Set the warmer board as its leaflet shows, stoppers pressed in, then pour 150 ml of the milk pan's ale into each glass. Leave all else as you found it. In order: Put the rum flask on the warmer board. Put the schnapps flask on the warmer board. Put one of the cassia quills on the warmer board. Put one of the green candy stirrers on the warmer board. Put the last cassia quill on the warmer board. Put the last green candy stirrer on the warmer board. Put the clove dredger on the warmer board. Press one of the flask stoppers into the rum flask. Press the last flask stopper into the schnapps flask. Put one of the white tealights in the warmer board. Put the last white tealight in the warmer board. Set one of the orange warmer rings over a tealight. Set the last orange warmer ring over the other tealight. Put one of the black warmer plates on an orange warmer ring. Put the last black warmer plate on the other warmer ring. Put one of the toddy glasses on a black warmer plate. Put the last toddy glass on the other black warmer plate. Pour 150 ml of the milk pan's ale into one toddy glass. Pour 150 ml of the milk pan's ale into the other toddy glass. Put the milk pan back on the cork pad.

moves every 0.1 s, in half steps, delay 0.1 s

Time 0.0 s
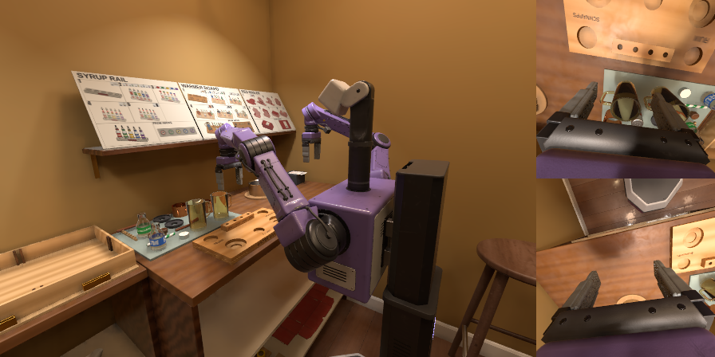C513 R548541532500600500437500422094e622525526 L455560495500600500437500422094e490516419

hold
L495500494500502500500
L486502485500506500500
L466504466499514498500
L446508446498524497500
L425510429498532497500
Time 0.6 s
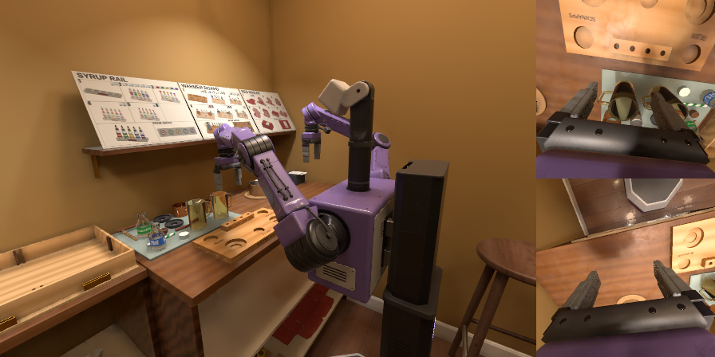C513 R548541532500600500437500422094e622525526 L453560493500600500434500424094e488515418

L414514417496538495489
L408514409495540496500
L407516408495542496491
L405520409495542496500
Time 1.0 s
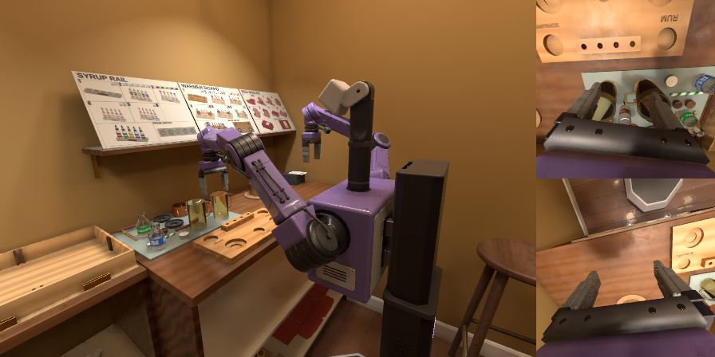C513 R548541532500600500437500422094e622525526 L440562480502600498421500439083e481514410

L404522410493542498490
L402524411493540498500
L402526411492540499500
L400528413492540499500
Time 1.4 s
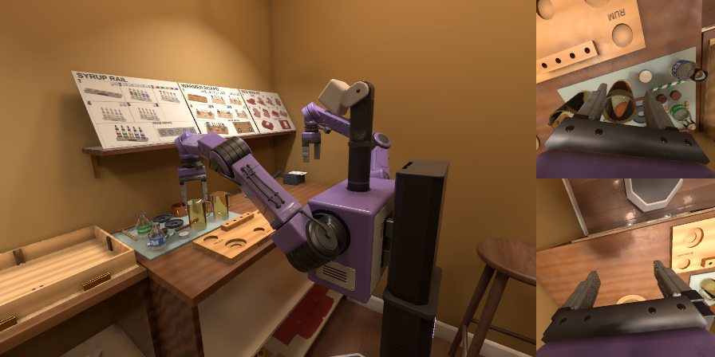C513 R548541532500600500437500422094e622525526 L423566465503600494408500461064e473516402

L400530413490540497500
L405530419489538499500
L413526426486534498500
L432516441486526501500
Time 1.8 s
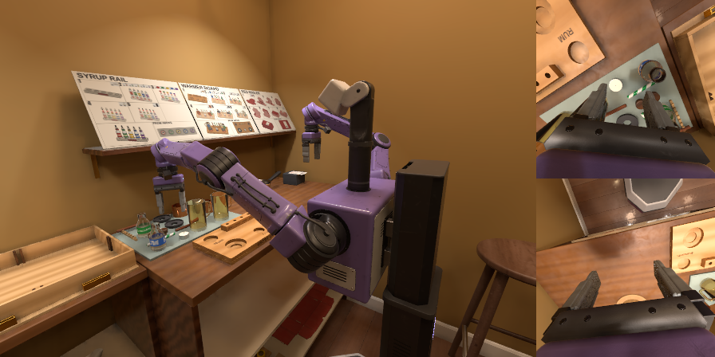C513 R548541532500600500437500422094e622525526 L407571451503599488401501483064e465523399

L456504458487518500500
L477496477490510500500
hold
hold
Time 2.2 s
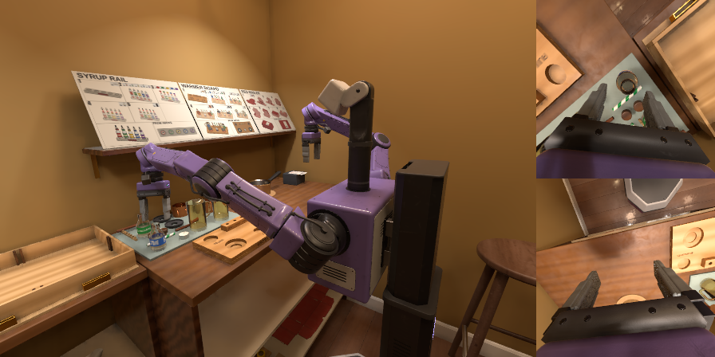C513 R548541532500600500437500422094e622525526 L397572443502598481400501496064e462530402

hold
hold
L500514500500498503500
L500530497e494494479
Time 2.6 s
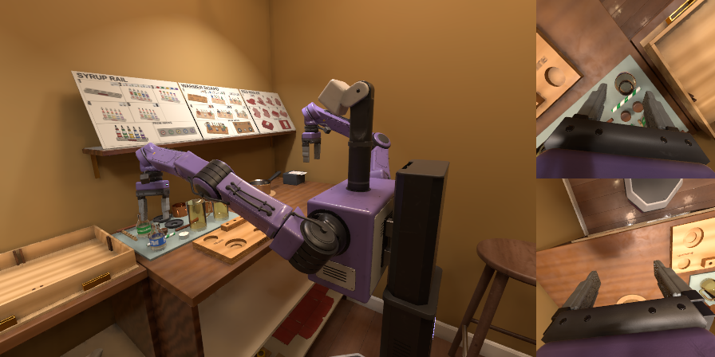C513 R548541532500600500437500422094e622525526 L397572442501598479400500496064e462530402

L500554493
L498572491
L498582491
L501580492
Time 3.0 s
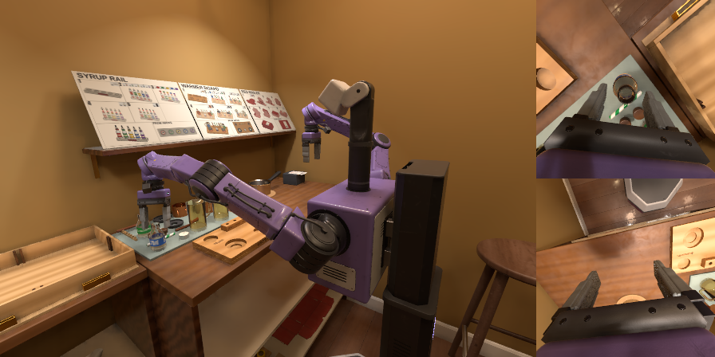C513 R548541532500600500437500422094e622525526 L397581441500598479400499495064e461530399

L502564493
L501546494
L500524497
hold
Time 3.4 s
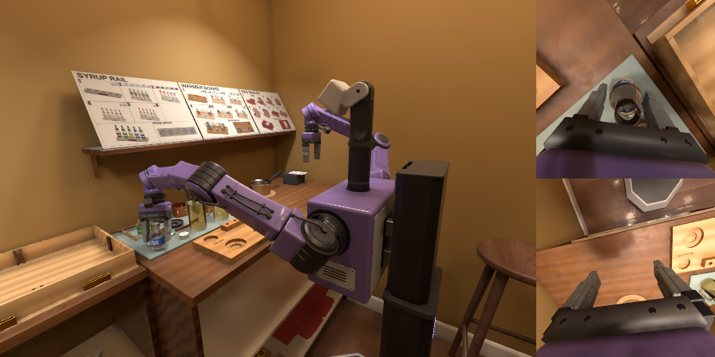C513 R548541532500600500437500422094e622525526 L397592440500598479400499496064e459530396

hold
L500500500500500500474
hold
hold
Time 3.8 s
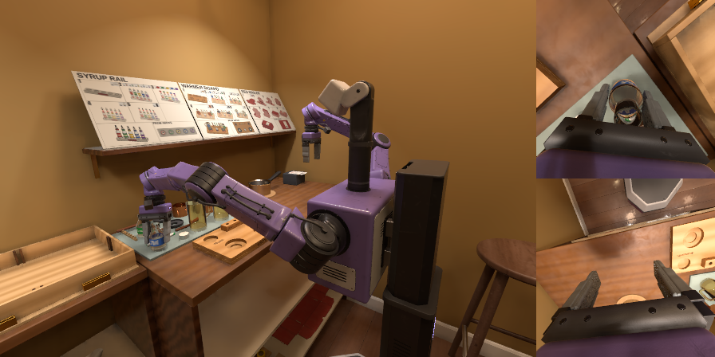C513 R548541532500600500437500422094e622525526 L397593440500598479400499496049e459531396

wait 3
L500490500
L506480501
L524466505
L549460508
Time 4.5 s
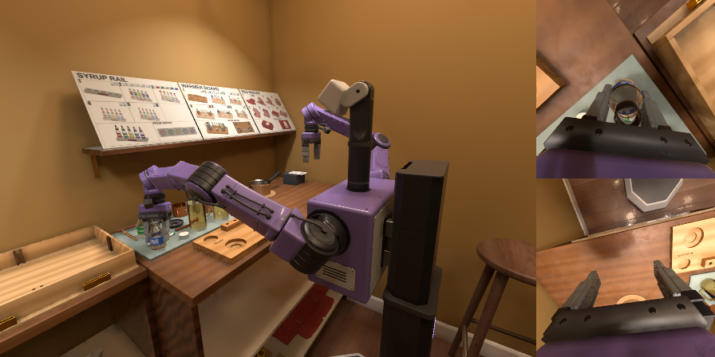C513 R548541532500600500437500422094e622525526 L397591440500598479400499496049e459530396

L580456512
L602458515
L619466517e541434461
L627478518e540440464
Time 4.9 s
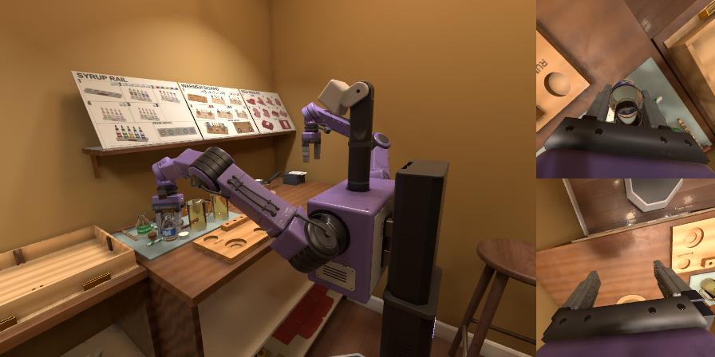C513 R548541532500600500437500422094e622525526 L410584442500598479400499496049e464521391

L630490519e541448471
L627502518e541456478
L613512517e535466486
L593518512e525476493
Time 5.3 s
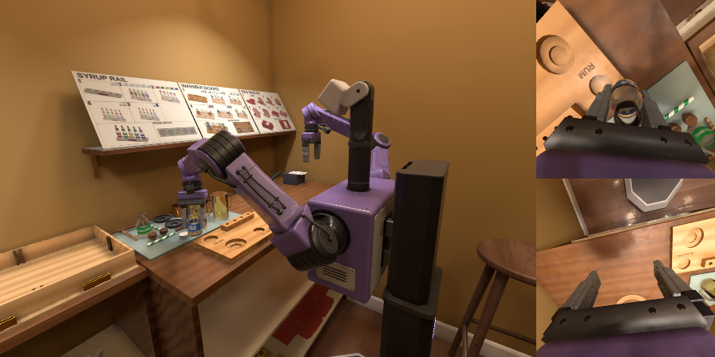C513 R548541532500600500437500422094e622525526 L431583445500598479400499496049e471511386

L562522508e514488499
L534522504e504496502
L514516502e498502501
hold
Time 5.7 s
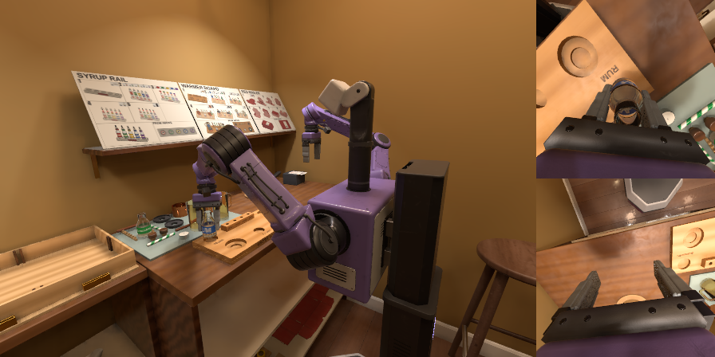C513 R548541532500600500437500422094e622525526 L441587447500598479400499495049e474508385

hold
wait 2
L500502500
L500504500
L500508500
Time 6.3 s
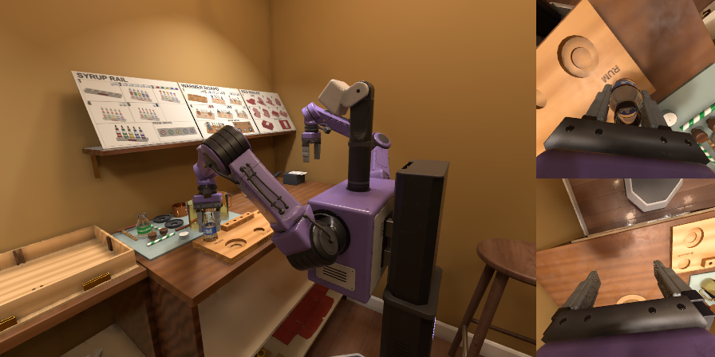C513 R548541532500600500437500422094e622525526 L442587447500598479400499496049e474509385

L500510500
L500512500
L500512500
L500512500
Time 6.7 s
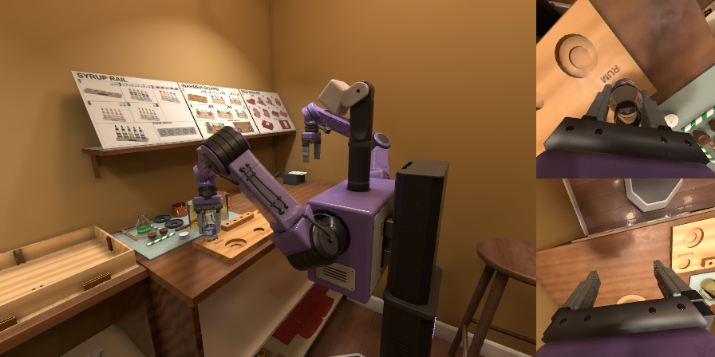C513 R548541532500600500437500422094e622525526 L442589447500598479400499495049e474509385

L500512500
L500512500
L500510500
L500506500
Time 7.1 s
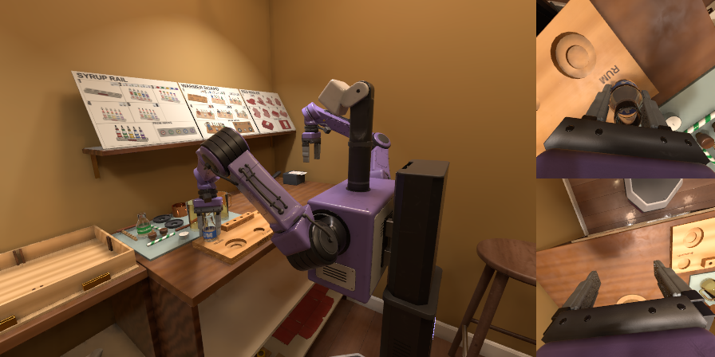C513 R548541532500600500437500422094e622525526 L442591447500598479400499496049e473510386

hold
hold
hold
L502502499500500500513
hold
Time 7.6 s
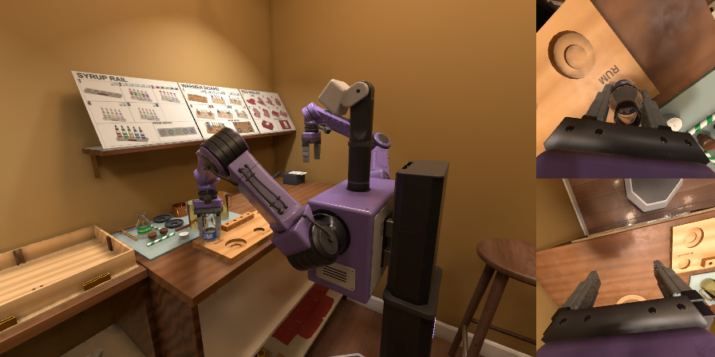C513 R548541532500600500437500422094e622525526 L442592447500598479400499496049e473510386

hold
L500500500
L500492503
L500478503
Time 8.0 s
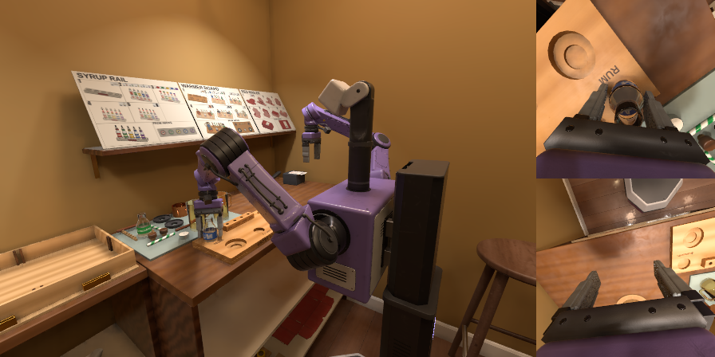C513 R548541532500600500437500422094e622525526 L442592447500598479400499496062e473510386

L499454506
L499426508
L500404513
L501392514e525482506
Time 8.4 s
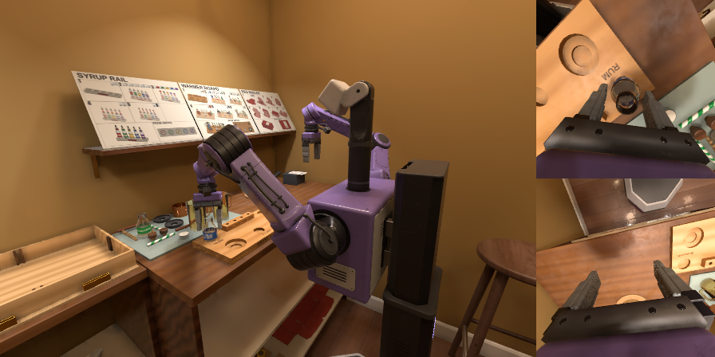C513 R548541532500600500437500422094e622525526 L442584448500598479400499495062e475508386

L500400513e520486507
L499422508
L500454503
L499484498
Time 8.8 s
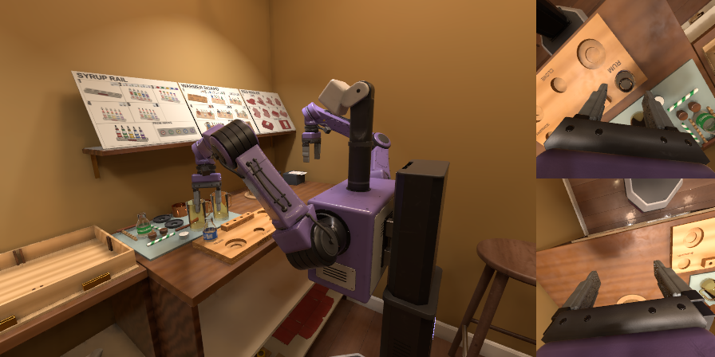C513 R548541532500600500437500422094e622525526 L441568450500598480400499496062e479505386

L500502497
hold
hold
hold
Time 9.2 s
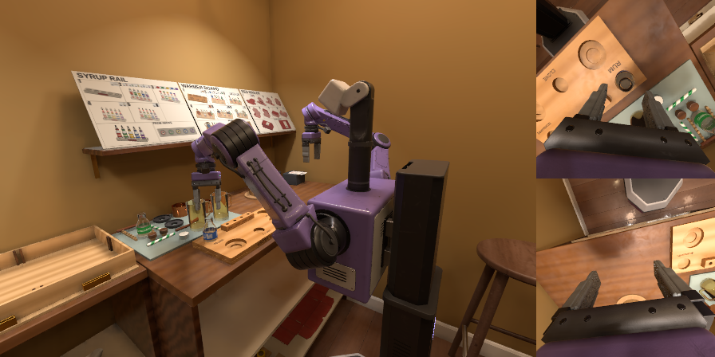C513 R548541532500600500437500422094e622525526 L442568450500598479400499496062e479505386

hold
R500496500 L500498500
R500488500e500488500 L500490500e498490501
R500476500e500476500 L500476500e500476500
R502462499e500462500 L500462500e500460500
R502448499e499450498 L502448499e500452500
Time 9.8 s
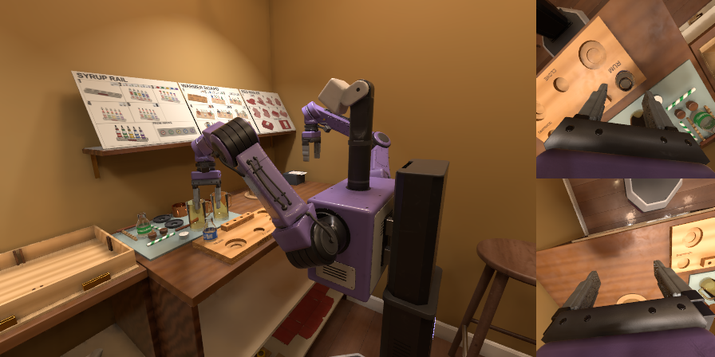C513 R548539532500600500437500422094e622524526 L441566450500598479400499495062e479504386

R502436499e498440494 L502436499e503446500
R499438498e498440494 L500438500e503446500
R499442498e499444498 L499442498e501448502
R500446500e500448500 L500448500e500448500
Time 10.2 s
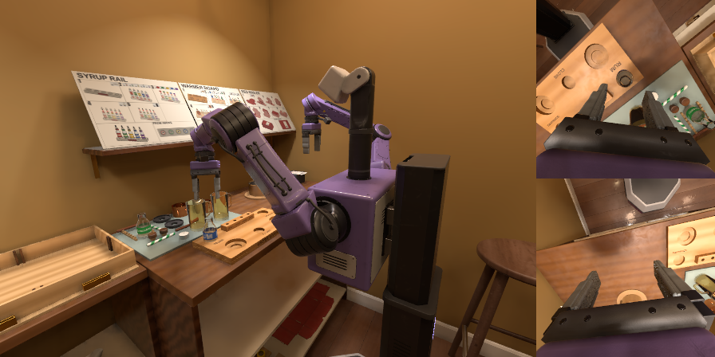C513 R548530532500600500437500422094e622514525 L442556450500598479400499495062e479495386

R500450500e501450502 L500450500e498448501
R500450500e501448502 L500448500e498448501
R500448500e500448500 L500448500e500448500
R500448500e500448500 L500450500e500448500
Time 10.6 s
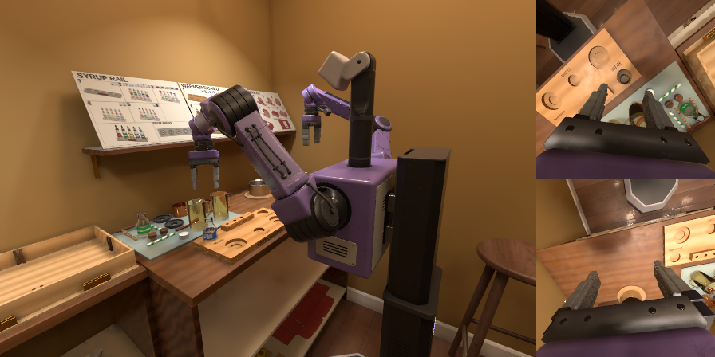C513 R548521532500600500437500422094e622506525 L442548450500598479400499495062e479486386

R500448500e500448500 L500450500e500448500
R500450500e501448502 L500450500e500448500
R500448500e500448500 L500446500e500446500
R500446500e500448500 L500446500e500446500
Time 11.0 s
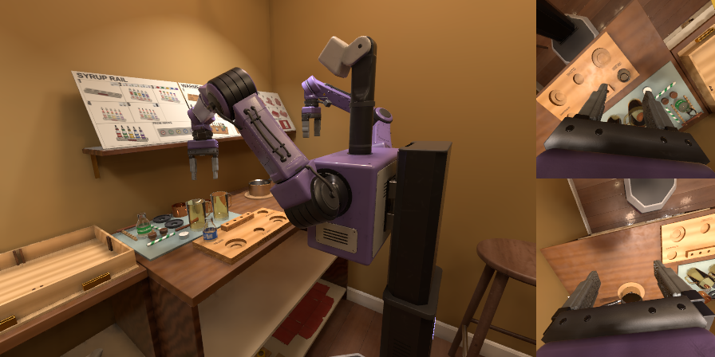C513 R548512532500600500437500422094e622497525 L442539450500598479400499495062e479478386

R500446500e500446500 L500446500e500446500
R500444500e500446500 L500446500e500446500
R500450500e501448502 L500450500e500446500
R500458500e502456506 L500458500e497448500
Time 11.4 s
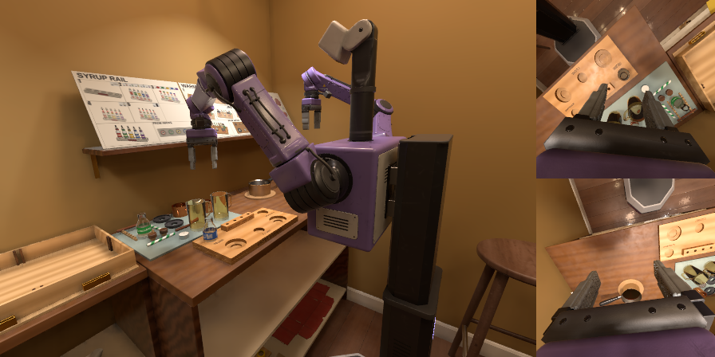C513 R548503532500600500437500422094e622488525 L442530450500598479400499496062e479469387

R502472499e502470506 L500472497e496462498
hold
L500494500
hold
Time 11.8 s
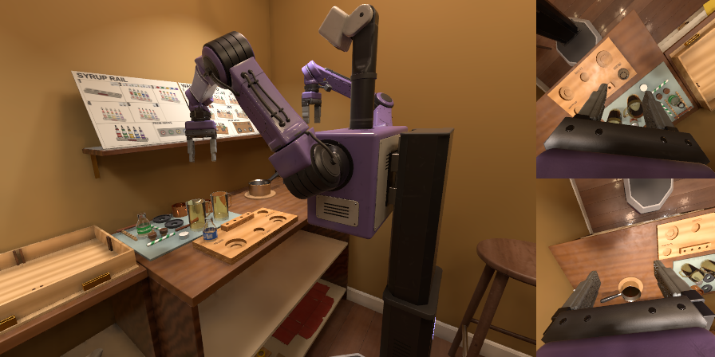C513 R548498532500600500437500422094e622482526 L442524449500598479400499496062e479462386

hold
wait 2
B500500502
B500500507
B500500514
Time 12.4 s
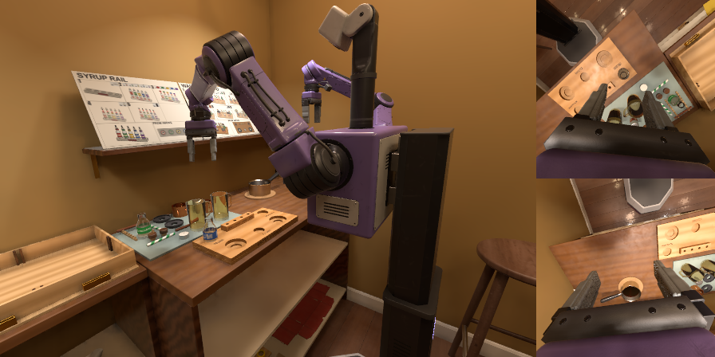C513 R548497532500600500437500422094e622482526 L442524449500598479400499495062e479462386

B500500521
R496500498 L498500497 B500500527
B500500532
B500500537
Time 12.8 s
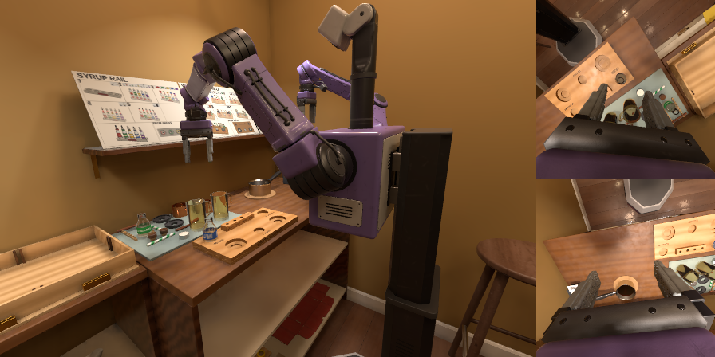C513 R541497530500600500442500419094e616482529 L440524442501598479401499490062e481461381

B500500543
L501500497 B500500549
R499498498 B500500554
B500500558
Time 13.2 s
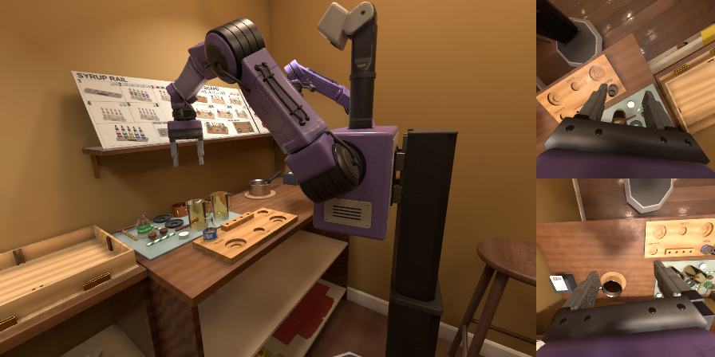C513 R526498525500600500452500412094e600482534 L437524425504598480403499477062e485461369

B500500562
R499500498 B500500567
L500500500500498500500 B500500571
B500500574
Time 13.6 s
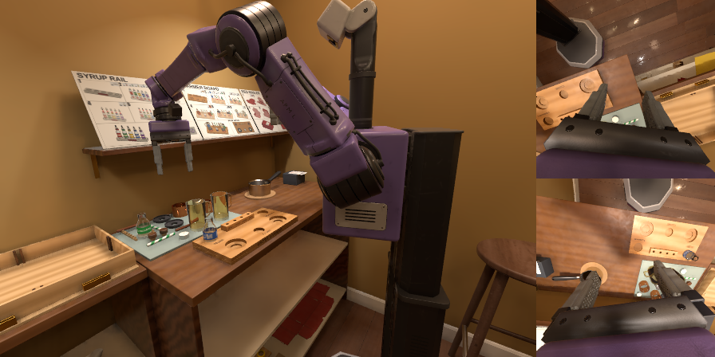C513 R506497515500600500470500405094e577482537 L437524399508598481409499459062e495461354

L502500498 B500500576
B500500579
B500500582
B500500584
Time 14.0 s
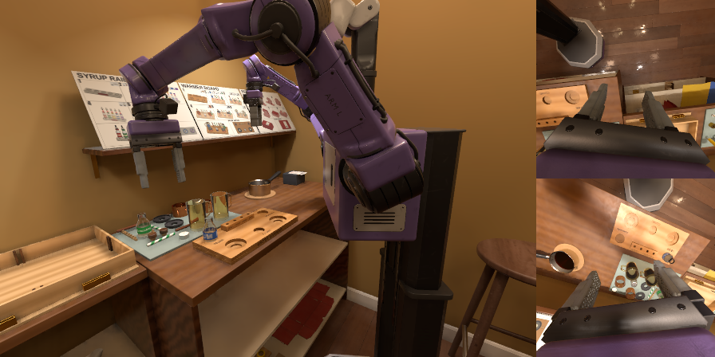C513 R484498496500600500492500400094e548482534 L443524368512598483421499439062e510461338

R500498498 B500500584
B500500585
B500500586
B500500586
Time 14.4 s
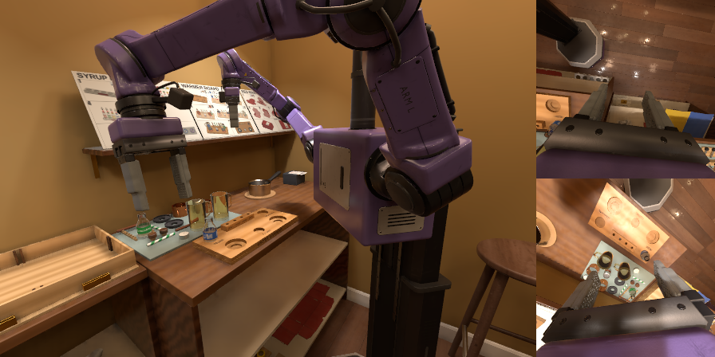C513 R465497471500600500518500402094e518481524 L458524337516598487439499421062e530461324

B500500585
B500500585
B500500583
B500500581
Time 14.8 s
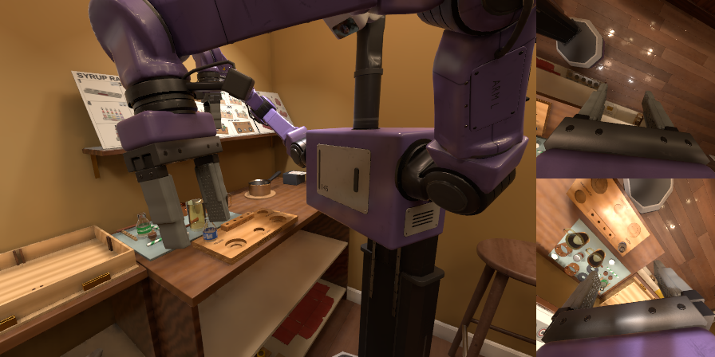C513 R453497442500600500542500409094e490481506 L481524310519598491461499408062e554461316

B500500579
B500500576
B500500573
B500500569
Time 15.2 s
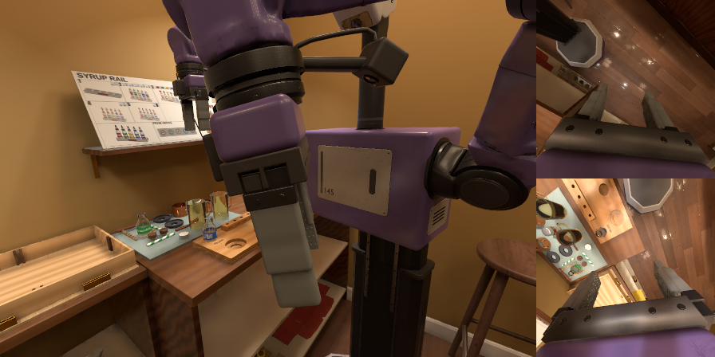C513 R449497413500600500563500422094e470481484 L507524291520598496484499401062e577461315

R500500503 B500500565
B500500560
L498498501 B500500556
B500500552
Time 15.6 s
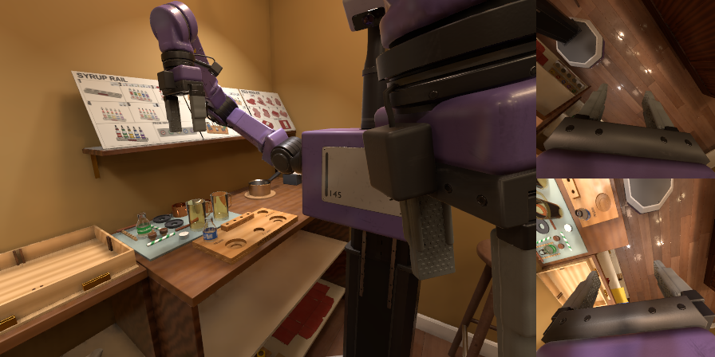C513 R452497388500600500577500436094e458481463 L533524281521598500504499400062e596461318

B500500547
B500500541
B500500535
R499500503 L498500501 B500500529
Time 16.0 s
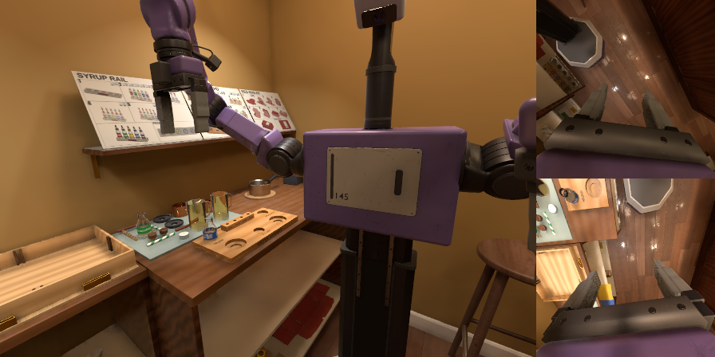C513 R456497371500600500585500448094e452481446 L552524277520598503518499402062e609461322

B500500523
B500500517
R499500503 L498500501500502500500 B500500511
B500500505
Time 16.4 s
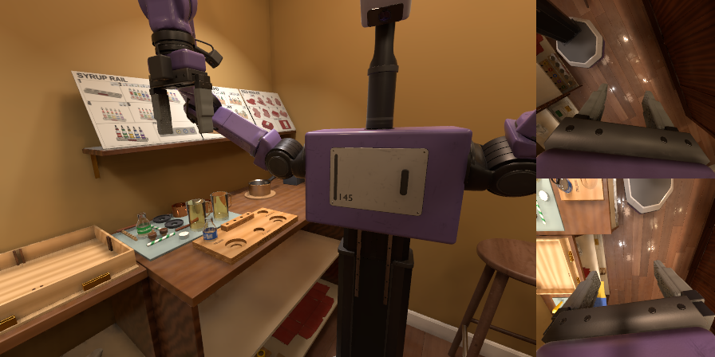C513 R459497363500600500589500454094e449482437 L561524275520598505525499403062e615461325

L498500501 B504500498
B513500489
B524500480
B534499471
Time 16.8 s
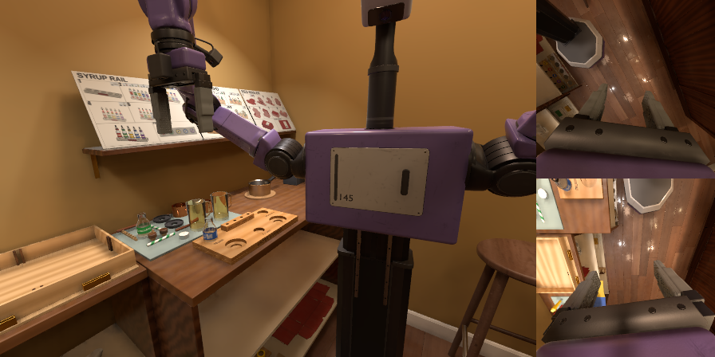C513 R459497363500600500589500454094e448482435 L560524274520598504524499403062e614461323

L491504491 B543499463
R494502497 B551498457
B558497452
R497500502 B562497448
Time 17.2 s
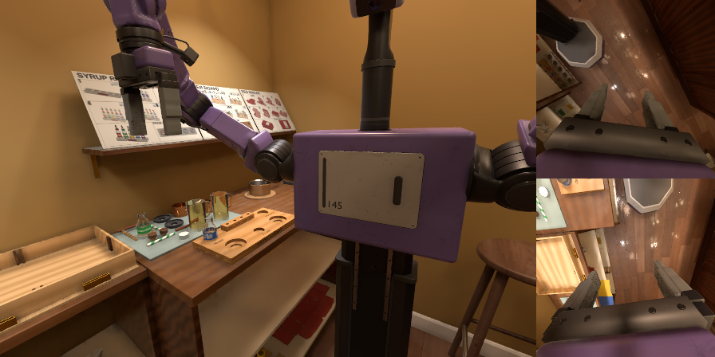C513 R445497358500600500583500445094e443482433 L537524260520598502514499401062e596461304

B566497447
B568497445
B567496444
B565496445
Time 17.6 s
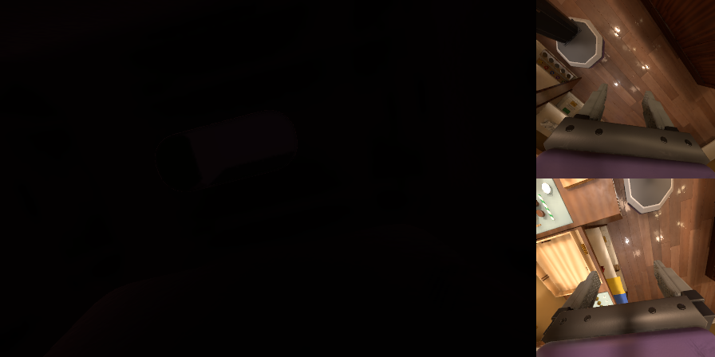C513 R423497356500600500573500432094e433482429 L498524244521598499498500400062e563461277

B562497450
B556497456
B549498460
B540498467
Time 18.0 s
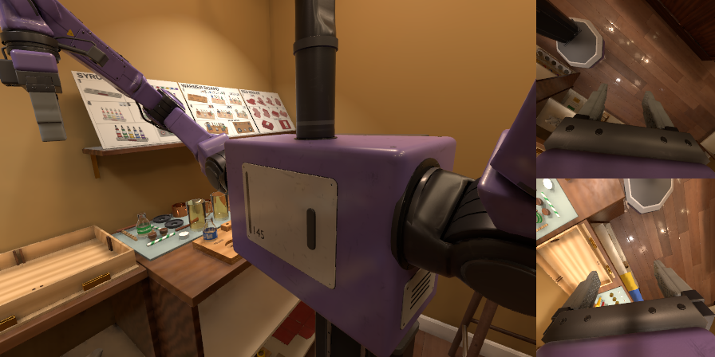C513 R402498357500600500562500421094e424482428 L458524235521598496482500402062e528462257

R506498502 B531499475
B521499484
R506498502 L509496501 B510499493
B502499496
